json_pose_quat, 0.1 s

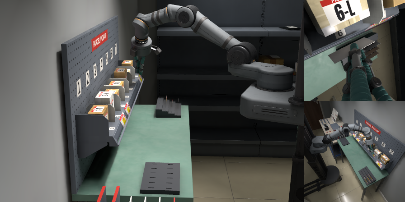R 763 -205 258, 26 -40 -88, 70 -54 46, 4. Camera -175 1602 706, 42 -86 -29, -90 -43 -1
{"arm": {"position": [0.763, -0.205, 0.258], "rotation": [0.246, 0.877, 0.411, 0.034], "gripper": 0.004}}

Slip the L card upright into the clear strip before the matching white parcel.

{"arm": {"position": [0.773, -0.201, 0.249], "rotation": [0.247, 0.877, 0.410, 0.038], "gripper": 0.000}}
